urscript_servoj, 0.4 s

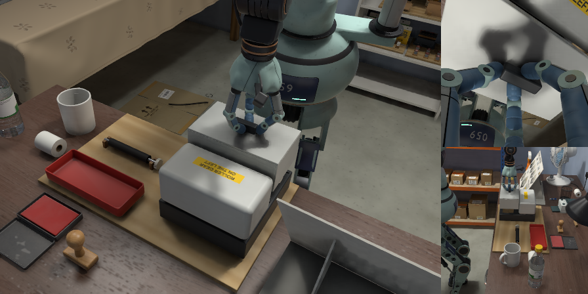R joints 5 18 121 1 33 96, 395 -36 187, 1 0 -100, -21 -98 0, 18, tips 0 -23 145, 16 8 145, -9 5 145. Torso joints 273. Base. Camera 997 74 648, -73 -20 -65, -30 95 5
servoj([0.0863, 0.3199, 2.1035, 0.0180, 0.5736, 1.6787])
rq_move(223)
set_thumb([0.000, -0.023, 0.145])
set_index([0.016, 0.008, 0.145])
set_middle([-0.009, 0.005, 0.145])
set_torso([0.273])
set_base([0.000, 0.000, 0.0000])

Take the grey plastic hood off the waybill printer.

servoj([0.1767, 0.1926, 2.0972, 0.0343, 0.7113, 1.5785])
rq_move(213)
set_thumb([0.000, 0.005, 0.129])
set_index([-0.020, -0.011, 0.115])
set_middle([0.027, -0.013, 0.112])
